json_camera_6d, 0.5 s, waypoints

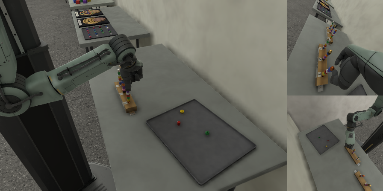R -57 -40 848, 3 80 60, 18 -60 78, 8, tips 20 36 130, 24 73 131, 8 52 90, -13 48 79. Base. Camera 594, -3 -79 -61
{"arm": {"position": [-0.057, -0.040, 0.848], "rotation": [-0.983, -0.084, 0.165, 0.182, -0.598, 0.780], "gripper": 0.008, "thumb": [0.020, 0.036, 0.130], "index": [0.024, 0.073, 0.131], "middle": [0.008, 0.052, 0.090], "ring": [-0.013, 0.048, 0.079]}, "base": [0.000, 0.000, 0.000]}

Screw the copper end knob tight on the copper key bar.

{"arm": {"position": [-0.078, -0.041, 0.852], "rotation": [-0.992, -0.049, 0.119, 0.124, -0.608, 0.784], "gripper": 0.004, "thumb": [0.024, 0.041, 0.128], "index": [0.024, 0.075, 0.131], "middle": [0.008, 0.052, 0.090], "ring": [-0.013, 0.049, 0.079]}, "base": [0.000, 0.000, 0.000]}
